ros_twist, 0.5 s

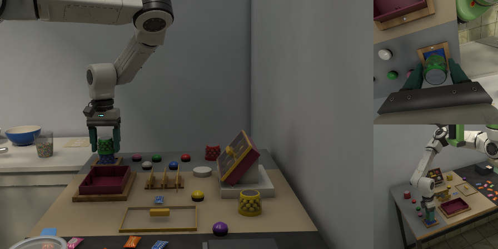R 497 336 56, 0 0 -100, -100 8 0, 62. Base. Camera 763 -892 403, -1 97 -22, 100 0 -3

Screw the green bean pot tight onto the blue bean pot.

twist: {linear: {x: 0.001, y: 0.000, z: -0.002}, angular: {x: 0.00, y: 0.00, z: 0.02}}
gripper: {position: 0.022}
cmd_vel: {linear: {x: 0.000, y: 0.000}, angular: {z: 0.000}}
